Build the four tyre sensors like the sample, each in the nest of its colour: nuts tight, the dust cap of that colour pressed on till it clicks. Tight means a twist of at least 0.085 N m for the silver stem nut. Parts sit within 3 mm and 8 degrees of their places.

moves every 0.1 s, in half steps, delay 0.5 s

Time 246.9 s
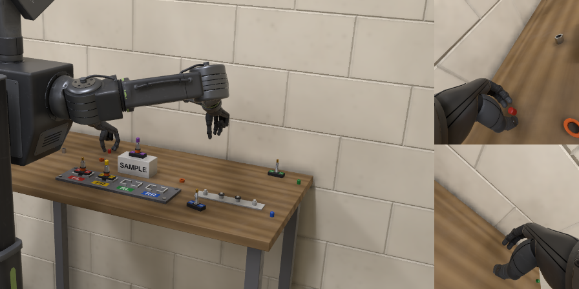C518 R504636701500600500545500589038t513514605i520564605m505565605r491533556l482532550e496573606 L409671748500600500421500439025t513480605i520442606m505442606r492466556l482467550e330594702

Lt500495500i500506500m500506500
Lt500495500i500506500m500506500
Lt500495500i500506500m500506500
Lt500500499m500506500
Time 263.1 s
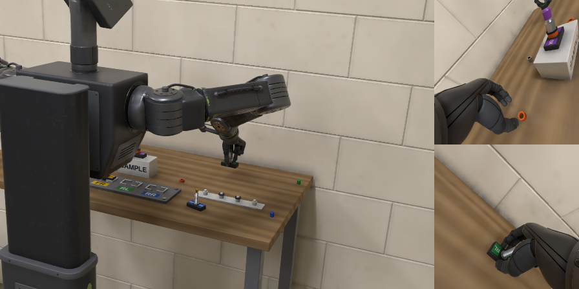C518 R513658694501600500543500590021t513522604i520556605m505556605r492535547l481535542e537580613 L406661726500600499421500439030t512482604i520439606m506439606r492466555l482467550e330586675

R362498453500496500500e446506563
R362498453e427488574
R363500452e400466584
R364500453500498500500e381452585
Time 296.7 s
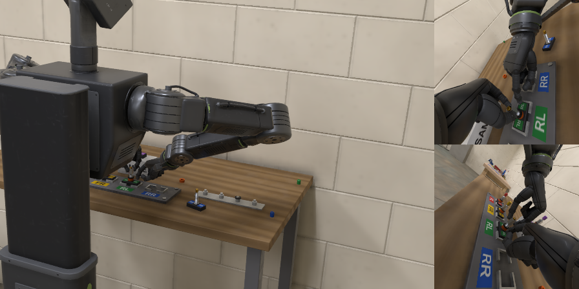C518 R456669658486598515433479572000t527565579i524592602m505534554r492532549l481531545e539600606 L439659669500600500410500456003t515471604i514450605m506462553r491464547l482465543e352589685

hold
Lt500490497
Ri499497502 Lt501489496i502511496
Lt500500499i500500499m500500501r500500501l500500501
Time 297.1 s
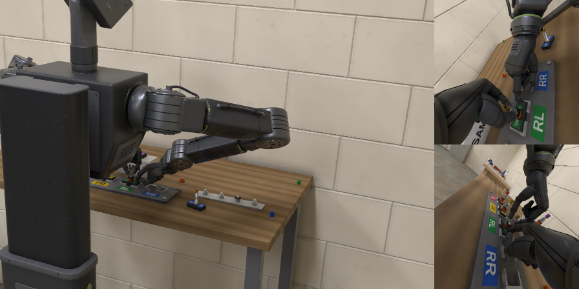C518 R456671658485598516434478572000t527565579i524594601m505534554r492532549l481531545e539601606 L439660668500600500410500456003t514472604i514450605m506462553r491464547l482465543e352590685

Ri499496502 Lt501505500i500495500m500500502r500501502l500500502
Lm500500503l500501502
Ri500497501 Li499497500r500500502
Ri500496501 Lm500500502l501501501
Lt501500500r500500501l501500501
Ri499495502 Lt501497500i500503500m500500501r500500501l501500501
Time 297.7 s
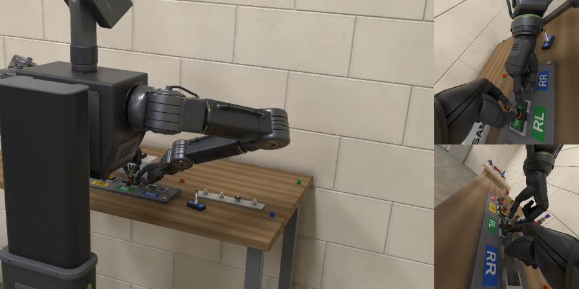C518 R456671658485597516434478571000t527565579i524594602m505534554r492532549l481531545e539601605 L439660668500600500410500456004t514473604i514449605m506462553r491464548l482465543e352590685

Ri499495502 Lt500490498i501510498m500500501l500500501
Lt500485497i502515497r500500501
Ri499494502 Lt497486496i503515496m500500501l500500501
hold
Lt497487496i502514495m500500501
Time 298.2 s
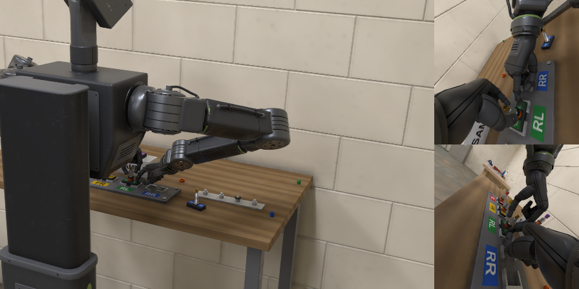C518 R456671659485597516434478571000t527565579i525594601m505534554r492532549l481531545e539601605 L439660668500600500410500456010t515476604i513445605m506462556r491465550l482466546e352590685

Lt498486496i501514495
Ri499494502 Lr500500501
Lt500485496i503514495
Lt500484496
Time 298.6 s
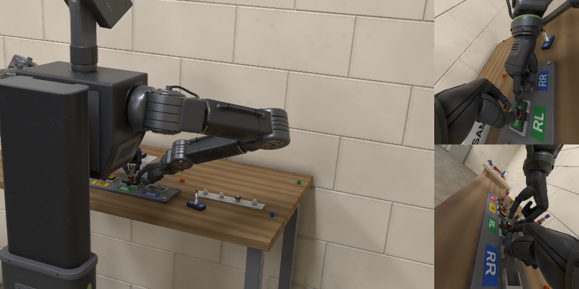C518 R455671659485597516434478571000t527565579i524593601m505534554r492532549l481531545e539601605 L439660668500600500410500456003t515471604i514450605m506462557r491465551l482466547e352590685

Ri500493502 Li502515495
Lt502484496
Lt497498500i501502500
Lt497500500i502499500
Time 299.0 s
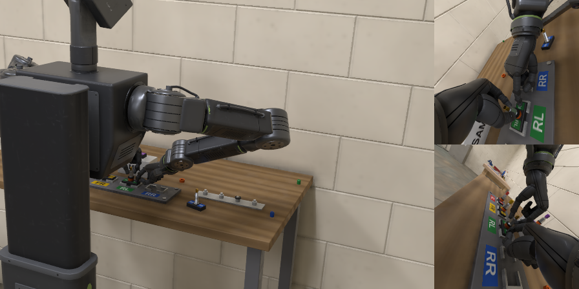C518 R455670659485597516434478571000t527565579i524593602m505534554r492532549l481531545e539601605 L439660668500600500410500456002t512471604i515450605m506462558r491465552l482466547e352590685

Ri499493503 Lt496502500i504497500
L499500498t498503499i502497499
Ri499493503 Lt503505500i498495500
Lt509506500i492494500
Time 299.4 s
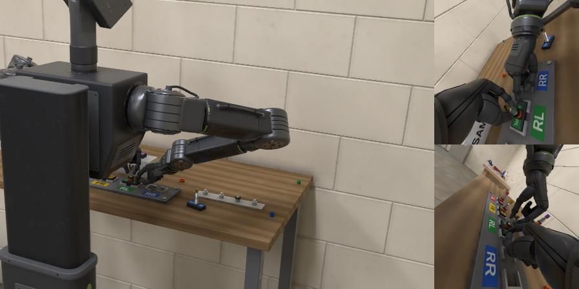C518 R455670659485597516434478571000t527565579i524592602m505534554r492532549l481531545e539601605 L439660668500600500410500456000t506468604i522453605m506462558r491465552l482466547e352590685

Lt511505500i489495500
Lt509501500i491499500
Lt505495499i496506499
Lt502487497i501514497
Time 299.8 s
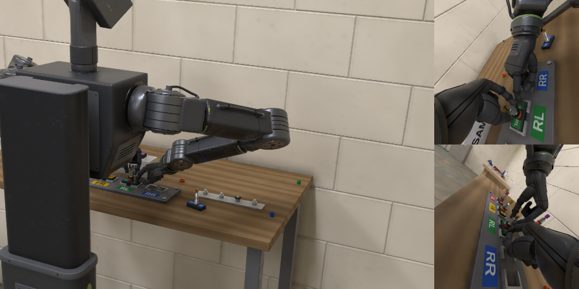C518 R455670659485597516434478571000t527565579i524593602m505534554r492532549l481531545e539601605 L439660668500600500410500456002t503470604i525450605m506462558r491465552l482466547e352590685

Ri499494502 Lt500484496i502516496
Lt497487496i502515495
hold
Lt497487496i503514495
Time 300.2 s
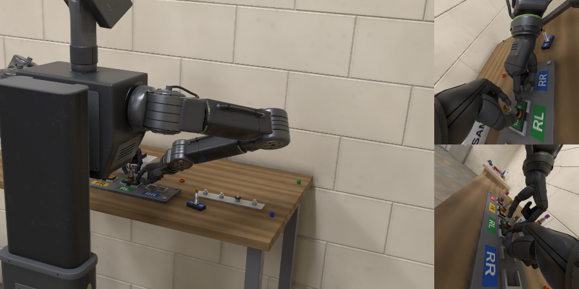C518 R455670659484597516434478571000t527565579i524593602m505534554r492532549l481531545e539601605 L439660668500600500410500456009t514475604i513445605m506462558r491465552l482466547e352590685

Lt498486495
Ri499493502 Lt499485495i504515494
hold
Lt501484496
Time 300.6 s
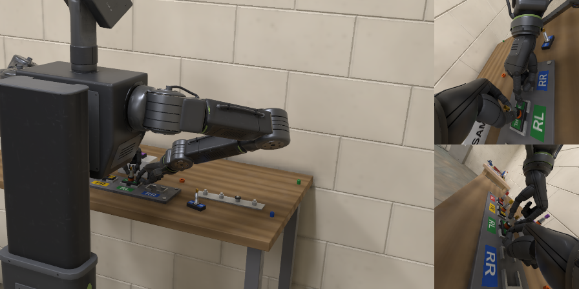C518 R455670659484597516434478571000t527565579i524593602m505534554r492532549l481531545e539601605 L439660668500600500410500456002t514471604i513449605m506462558r491465552l482466547e352590685

Li499515495
Ri499493502
Lt497499500i503501500
Lt496502500i504498500
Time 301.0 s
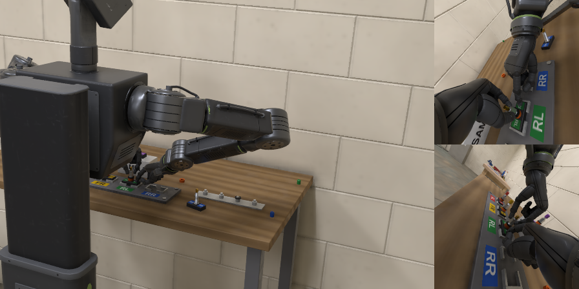C518 R455670659484597516434478571000t527565579i524593602m505534554r492532549l481531545e539601605 L439660668500600500410500456001t510470604i518450605m506462558r491465552l482466547e352590685

Lt496503500i503497500
Lt500505500i499496500
Lt506506500i494494500
Lt511505500i490495500
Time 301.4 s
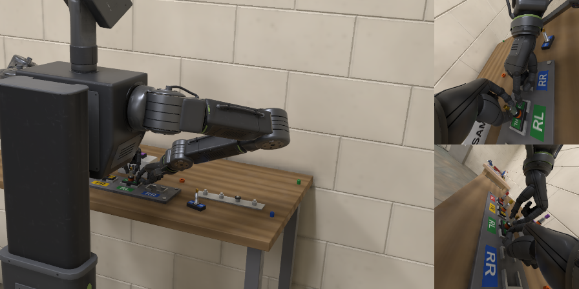C518 R455670659485597516434478571000t527565579i524592602m505534554r492532549l481531545e539601605 L439660668500600500410500456000t506468604i522453605m506462558r491465552l482466547e352590685

Lt511504500i490497500
Ri500493503 Lt506497499i494503499
Lt503490498i499511498
Lt501484496i502516496
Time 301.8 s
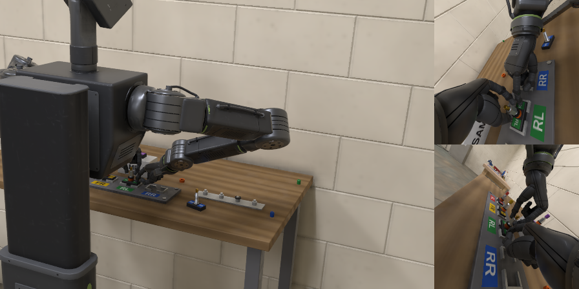C518 R455670659485597516434478571000t527565579i524592602m505534554r492532549l481531545e539601605 L439660668500600500410500456003t504472604i524449605m506462558r491465552l482466547e352590685

Lt497486496i502515495
Ri499493502 L499500498
Li503514495
Lt498486496
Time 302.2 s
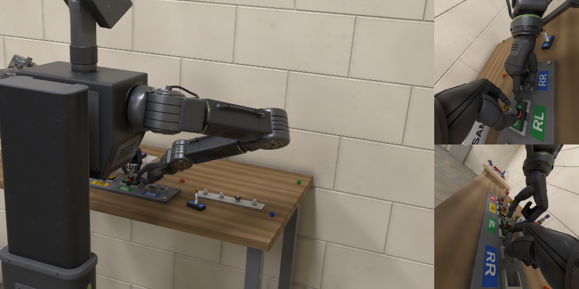C518 R455670659485597516434478571000t527565579i524593602m505534554r492532549l481531545e539601605 L439660668500600500410500456009t515475604i513446605m506462558r491465552l482466547e352590685

Li504515495
Ri499492502 Lt500485496
Lt501485496
Lt502485496i499515494
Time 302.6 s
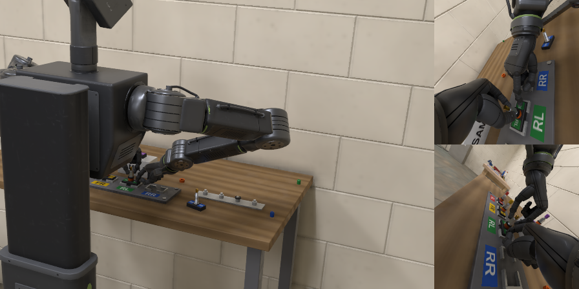C518 R455670659484597516434478571000t527565579i525593602m505534554r492532549l481531545e539601605 L439660668500600500410500456002t514471604i513449605m506462558r491465552l482466547e352590685

hold
Lt498499500i502502500
Ri499492503 Lt496501500i503499500
Lt496503500i504498500
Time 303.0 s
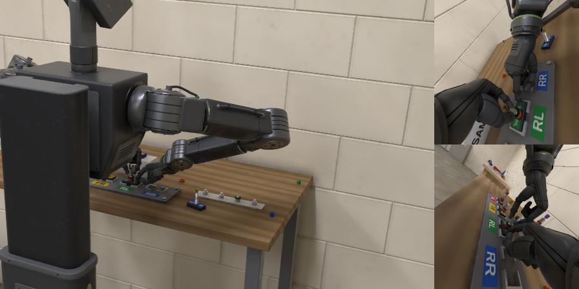C518 R455670659485597516434478571000t527565579i524592602m505534554r492532549l481531545e539601605 L439660668500600500410500456001t509470604i519451605m506462558r491465552l482466547e352590685

Lt499503500i502497499
Lt504506500i497495500
Lt509506500i491494500
Lt511504500i489496500
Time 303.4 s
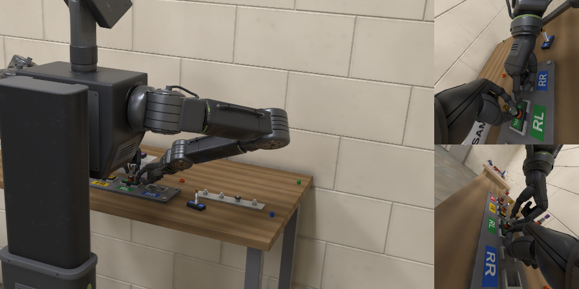C518 R455670659485597516434478571000t527565579i524592602m505534554r492532549l481531545e539601605 L439660668500600500410500456000t505469604i522452606m506462558r491465552l482466547e352590685

Lt508500499i492501499
Lt504493498i497508498
Lt501486497i501514497
Lt501485496i503516496
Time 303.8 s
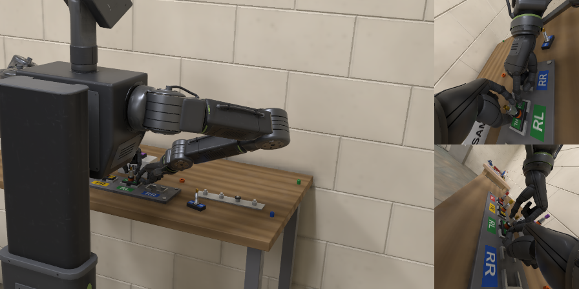C518 R455670659484597516434478571000t527565579i524592602m505534554r492532549l481531545e539601605 L439660668500600500410500456004t504472604i524449605m506462558r491465552l482466547e352590685

Lt498487497
Lt497487496
hold
Lt499486495i502515494
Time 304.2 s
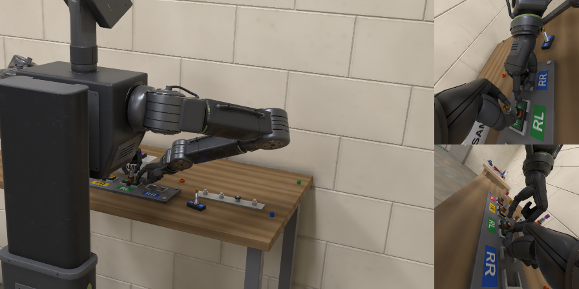C518 R455670659484597516434478571000t527565579i524592602m505534554r492532549l481531545e539601605 L439660668500600500410500456004t515472603i513448604m506462558r491465552l482466547e352590685

Lt500485496
hold
Lt502485496
Lt503485496i500515495
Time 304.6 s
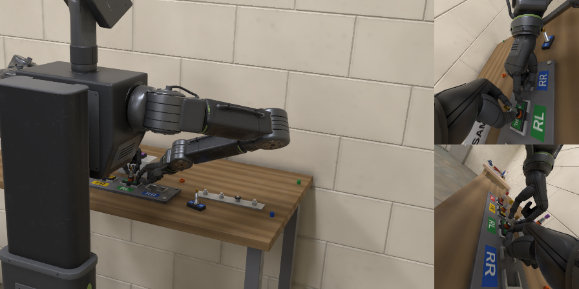C518 R455670659484597516434478571000t527565579i524592602m505534554r492532549l481531545e539601605 L439660668500600500410500456002t513471604i515449605m506462558r491465552l482466547e352590685

hold
Lt496500500i505502500
Lt495502500i505499500
Lt496503500i503497499
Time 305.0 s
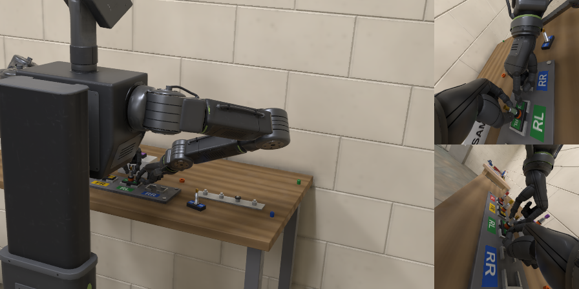C518 R455670659484597516434478571000t527565579i524592602m505534554r492532549l481531545e539601605 L439660668500600500410500456001t509470604i517450605m506462558r491465552l482466547e352590685

Lt501505500i499495500
Lt507506500i493494500
Lt512505500i490495500
Lt510502500i491499500
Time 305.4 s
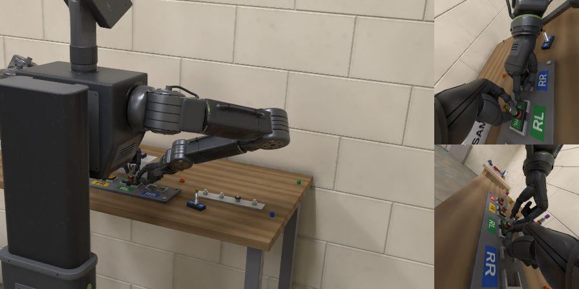C518 R455670659484597516434478571000t527565579i524592602m505534554r492532549l481531545e539601605 L439660668500600500410500456000t505469604i522452606m506462558r491465552l482466547e352590685

Lt506496499i495505499
Lt502489497i500512497
Lt501484496i502516496
Lt497487497i502515496
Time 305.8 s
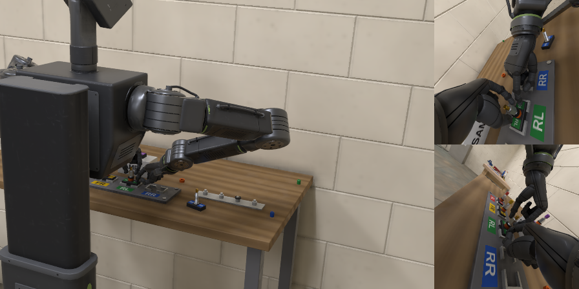C518 R455670659484597516434478571000t527565579i524592602m505534554r492532549l481531545e539601605 L439660668500600500410500456006t505473604i522447605m506462558r491465552l482466547e352590685

Li502514495
Lt497487496i503515495
Lt498486495i503515494
Lt499485495i503515494
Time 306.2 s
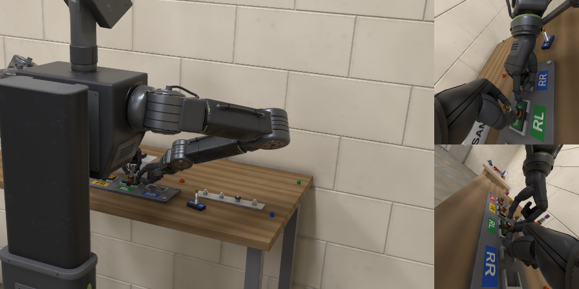C518 R455670659484597516434478571000t527565579i524592602m505534554r492532549l481531545e539601605 L439660669500600500410500456003t515472604i513449605m506462558r491465552l482466547e352590685

hold
Lt501484496i502515495
Li501515495
hold
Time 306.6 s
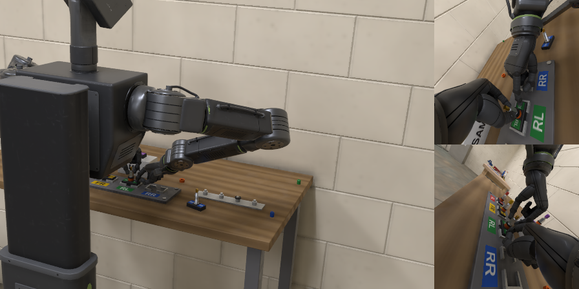C518 R455670659484597516434478571000t527565579i524592602m505534554r492532549l481531545e539601605 L439660668500600500410500456002t513471604i514449605m506462558r491465552l482466547e352590685

Lt497499500i503502500
Lt496502500i504499499
Lt496503500i504498499
Lt499504500i501496500
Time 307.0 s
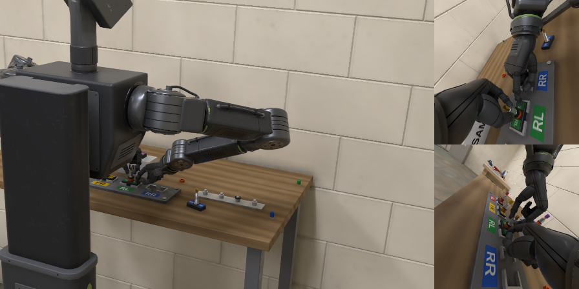C518 R455670659484597516434478571000t527565579i524592602m505534554r492532549l481531545e539601605 L439660668500600500410500456001t509470604i518451606m506462558r491465552l482466547e352590685

Lt505505500i496495500
Lt510505500i490495500
Lt511504500i489497500
Lt507499499i493501499
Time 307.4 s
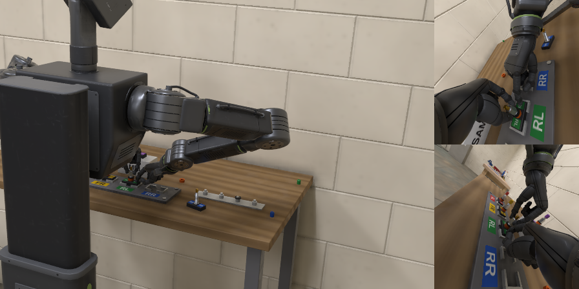C518 R455670659484597516434478571000t527565579i524592602m505534554r492532549l481531545e539601605 L439660668500600500410500456000t505469604i523452606m506462558r491465552l482466547e352590685

Lt503491498i498509498
Lt501485496i502515496
Lt498486497i503516496
hold
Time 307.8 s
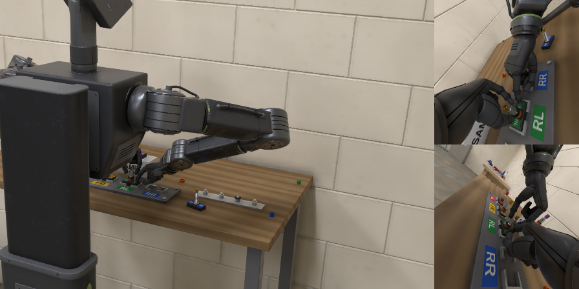C518 R455670659484597516434478571000t527565579i524592602m505534554r492532549l481531545e539601605 L439660668500600500410500456007t508474604i520447605m506462558r491465552l482466547e352590685

Lt497487496
Lt499486495i502514494
Li502515494
Lt501485495
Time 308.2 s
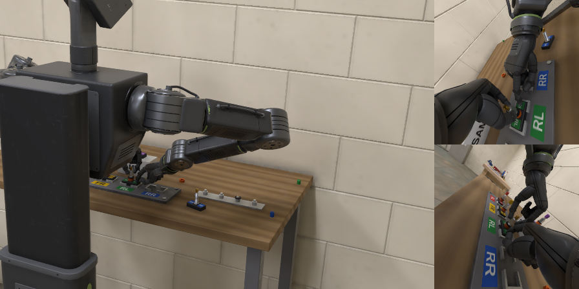C518 R455670659484597516434478571000t527565579i524592602m505534554r492532549l481531545e539601605 L439660668500600500410500456003t515471604i513449605m506462558r491465552l482466547e352590685

Lt502485496
Li500515495
Lt503485497
Lt497498500i503503500
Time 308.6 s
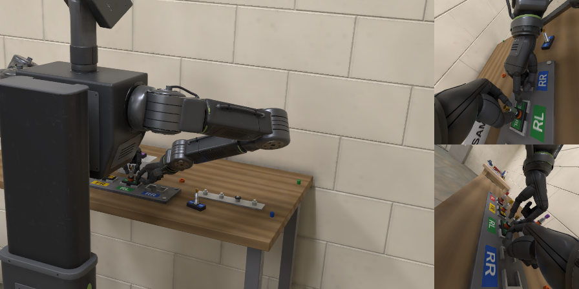C518 R455670659484597516434478571000t527565579i524592602m505534554r492532549l481531545e539601605 L439660668500600500410500456002t511471604i515450605m506462558r491465552l482466547e352590685

Lt497501500i503500500
Lt496503500i504498500
Lt498503500i502497499
Lt502505500i497495500
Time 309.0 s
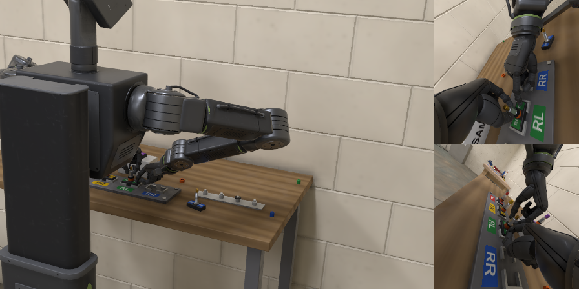C518 R455670659484597516434478571000t527565579i524592602m505534554r492532549l481531545e539601605 L439660668500600500410500456000t508469604i520451605m506462558r491465552l482466547e352590685

Lt508506500i492494500
Lt511505500i489496500
Lt510501499i492499499
Lt505494499i496506499
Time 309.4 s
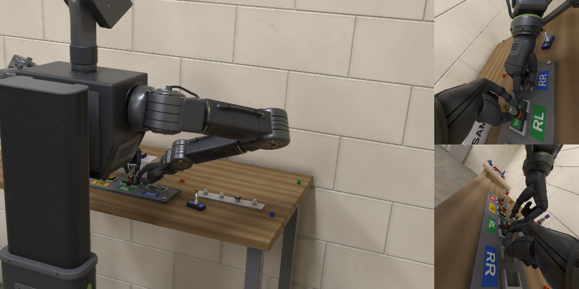C518 R455670659484597516434478571000t527565579i524592602m505534554r492532549l481531545e539601605 L439660668500600500410500456001t503470604i524451605m506462558r491465552l482466547e352590685

Lt502487497i501513497
Lt500484496i502516496
Lt497487496
Li502514495
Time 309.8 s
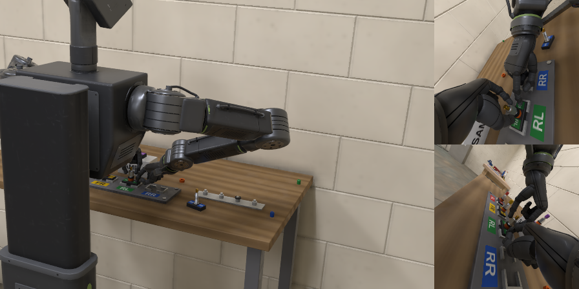C518 R455670659484597516434478571000t527565579i524592602m505534554r492532549l481531545e539601605 L439660668500600500410500456009t510475604i517446605m506462558r491465552l482466547e352590685

Lt497487496i503515495
Lt498486496
hold
Lt500485495i502515494
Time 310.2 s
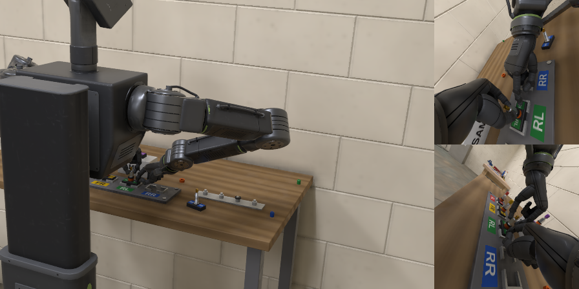C518 R455670659484597516434478571000t527565579i524592602m505534554r492532549l481531545e539601605 L439660668500600500410500456003t515471604i514449605m506462558r491465552l482466547e352590685

Lt501484496
Li502515495
Li500515495
Lt497499500i504502500
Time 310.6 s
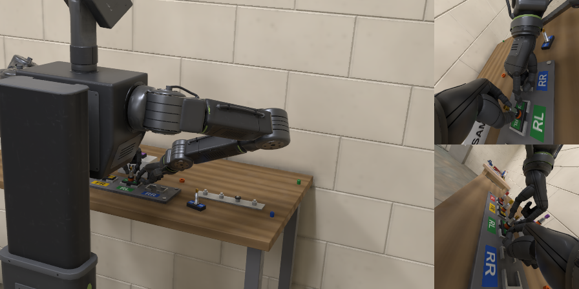C518 R455670659484597516434478571000t527565579i524592602m505534554r492532549l481531545e539601605 L439660668500600500410500456002t511471604i515450605m506462558r491465552l482466547e352590685

Ri500493502 Lt496502500i504498500
Lt496503500
Lt500505500i499496500
Lt506506500i494494500
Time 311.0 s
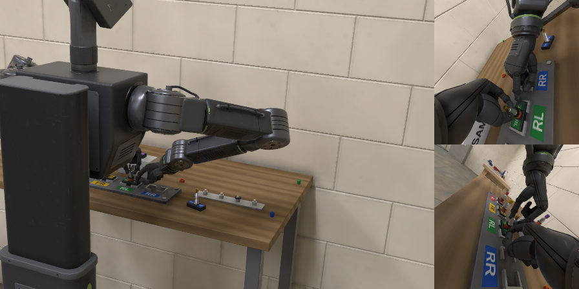C518 R455670659485597516434478571000t527565579i524592602m505534554r492532549l481531545e539601605 L439660668500600500410500456000t507469604i521452605m506462558r491465552l482466547e352590685

Lt511506500i490495500
Lt511504500i490497500
Lt507498499i494503499
Lt503490498i499510498
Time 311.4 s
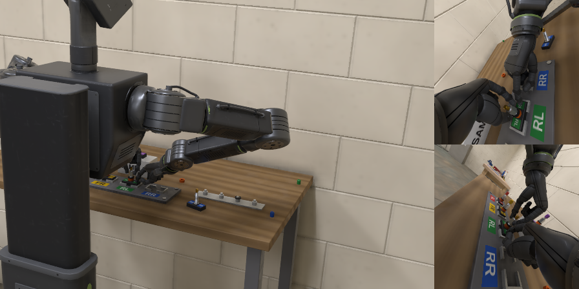C518 R455670659484597516434478571000t527565579i525592602m505534554r492532549l481531545e539601605 L439660669500600500410500456001t503470604i525451605m506462558r491465552l482466547e352590685

Ri499493503 Lt501484496i502516496
Lt497486496i502515495
Li502514495
Ri499493502 Lt497487496i503514495
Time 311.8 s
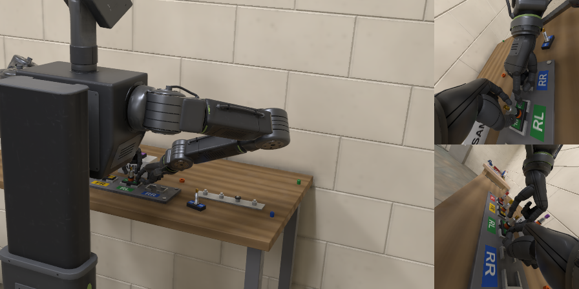C518 R455670659485597516434478571000t527565579i525592602m505534554r492532549l481531545e539601605 L439660668500600500410500456009t512476604i515445605m506462558r491465552l482466547e352590685

Li503515495
Lt499486496
Ri499492502 Lt500485496i502515495
hold
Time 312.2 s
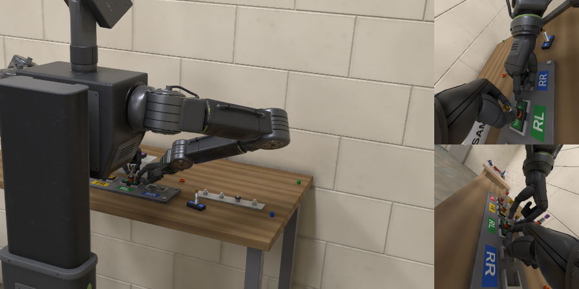C518 R455670659484597516434478571000t527565579i524593602m505534554r492532549l481531545e539601605 L439660668500600500410500456002t514471604i513449605m506462558r491465552l482466547e352590685

Lt501484496i502515495
hold
Lt496498500i503503499
Lt495501500i504500499
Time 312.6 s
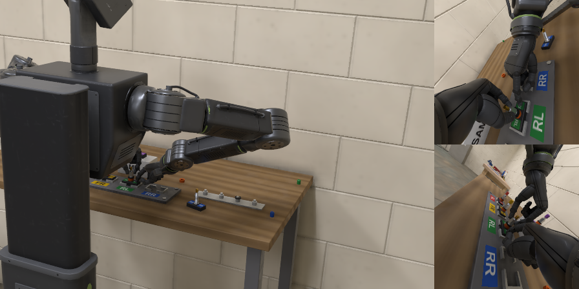C518 R455670659484597516434478571000t527565579i524593602m505534554r492532549l481531545e539601605 L439660668500600500410500456002t511471604i515450606m506462558r491465552l482466547e352590685

Lt495502499i505499499
Ri499492503 Lt498503499i502497499
Lt504505500i497495500
L500500497t509506500i491494500
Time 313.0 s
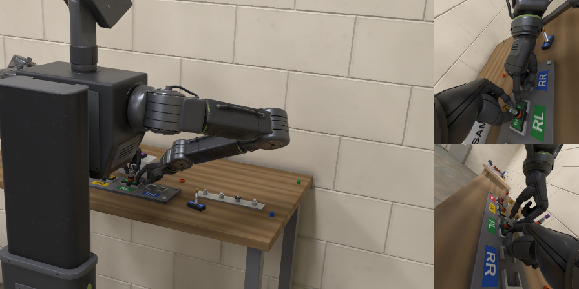C518 R455670659485597516434478571000t527565579i524592602m505534554r492532549l481531545e539601605 L439660668500600500410500456000t508469605i520451606m506462558r491465552l482466547e352590685

Lt512505500i489496500
Lt508500500i492501500
Lt504493499i497508499
Lt501486497i501514497
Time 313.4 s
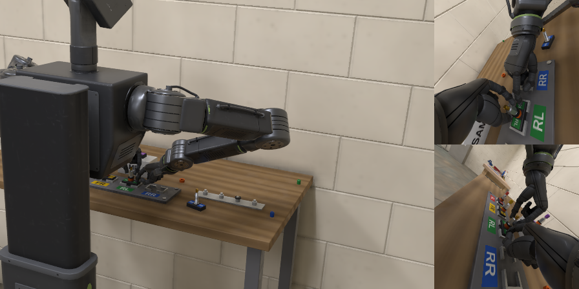C518 R455670659484597516434478571000t527565579i524592602m505534554r492532549l481531545e539601605 L439660668500600500410500456001t503470604i525450605m506462558r491465552l482466547e352590685

Lt501484496i503516496
Ri499493502 L499500498t497487496
Li502515495
Lt498487495i502515494
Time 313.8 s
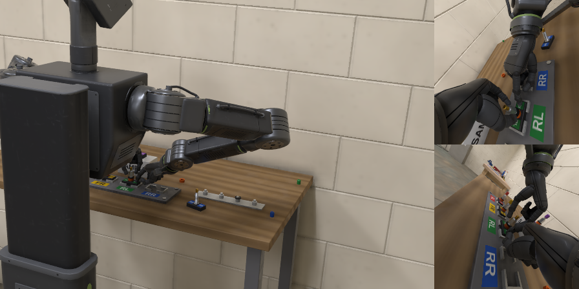C518 R455670659484597516434478571000t527565579i524592602m505534554r492532549l481531545e539601605 L439660668500600500410500456008t514475604i513446605m506462558r491465552l482466547e352590685

Lt500486496
Lt500485496
Ri499492503
Lt502484496i501515495
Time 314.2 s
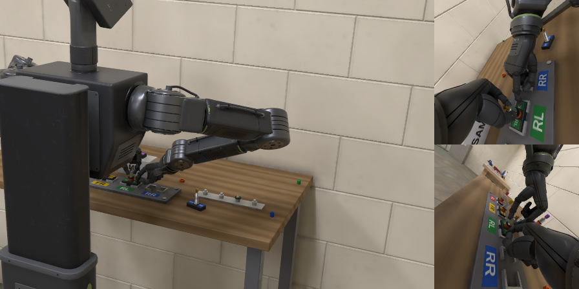C518 R455670659484597516434478571000t527565579i524592602m505534554r492532549l481531545e539601605 L439660668500600500410500456003t514471604i515449606m506462558r491465552l482466547e352590685

hold
hold
Lt497500500i503501500
Lt496502500i505498500
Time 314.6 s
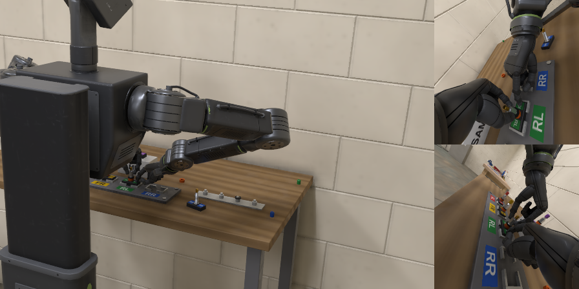C518 R455670659485597516434478571000t527565579i524592602m505534554r492532549l481531545e539601605 L439660668500600500410500456001t510470604i517450605m506462558r491465552l482466547e352590685

Lt497503500i504497500
Lt501505500i499495500
Ri499492502 Lt507506500i493494500
Lt511505500i489495500
